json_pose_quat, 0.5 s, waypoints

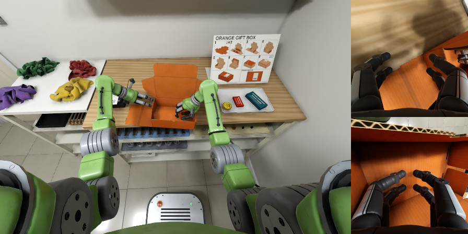R 567 -28 903, 4 47 -88, 7 88 47, 14, tips 18 -15 146, 18 15 146, -18 16 146, -18 -16 146. L 654 190 921, 28 -55 -79, -50 -78 37, 82, tips 18 49 146, 18 -49 147, -18 -48 147, -18 49 146. Base. Head 0 56. Camera 103 2 1569, 56 0 -83, 0 -100 0
{"right": {"position": [0.567, -0.028, 0.903], "rotation": [0.010, 0.041, 0.969, 0.244], "gripper": 0.014, "thumb": [0.018, -0.015, 0.146], "index": [0.018, 0.015, 0.146], "middle": [-0.018, 0.016, 0.146], "ring": [-0.018, -0.016, 0.146]}, "left": {"position": [0.654, 0.190, 0.921], "rotation": [0.250, 0.920, -0.216, 0.209], "gripper": 0.082, "thumb": [0.018, 0.049, 0.146], "index": [0.018, -0.049, 0.147], "middle": [-0.018, -0.048, 0.147], "ring": [-0.018, 0.049, 0.146]}, "base": [0.000, 0.000, 0.000], "head": [0.001, 0.977]}

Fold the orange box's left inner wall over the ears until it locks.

{"right": {"position": [0.565, -0.030, 0.894], "rotation": [0.009, 0.040, 0.969, 0.243], "gripper": 0.029, "thumb": [0.018, -0.029, 0.150], "index": [0.018, 0.016, 0.146], "ring": [-0.018, -0.023, 0.149]}, "left": {"position": [0.621, 0.197, 0.919], "rotation": [0.250, 0.921, -0.216, 0.208], "middle": [-0.018, -0.049, 0.146]}}
